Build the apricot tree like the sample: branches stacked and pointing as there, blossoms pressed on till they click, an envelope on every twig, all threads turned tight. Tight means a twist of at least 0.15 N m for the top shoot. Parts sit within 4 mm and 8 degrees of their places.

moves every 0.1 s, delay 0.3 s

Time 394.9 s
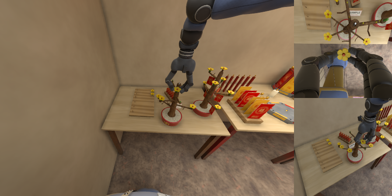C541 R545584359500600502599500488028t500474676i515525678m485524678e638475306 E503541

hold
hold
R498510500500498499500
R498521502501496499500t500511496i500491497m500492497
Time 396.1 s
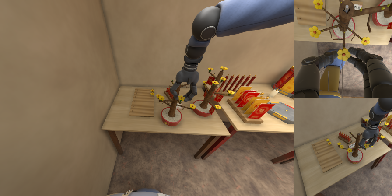C541 R549598357501600501600499494028t500474676i515525678m485524678e641480308 E503541

hold
hold
R499503499
R499507499
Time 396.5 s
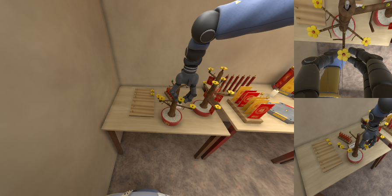C541 R549600357501600501600499494028t500474676i515525678m485524678e641481309 E503541

R499508499
R499506500
hold
hold
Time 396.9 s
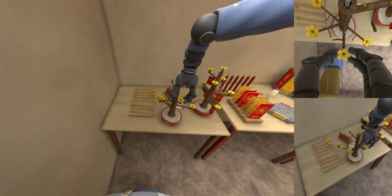C541 R549602357501600501600499494027t500474676i515525678m485524678e641482310 E503541

R499498500
R499495500
R499493500
R499492500t500509498i500492498m500492498
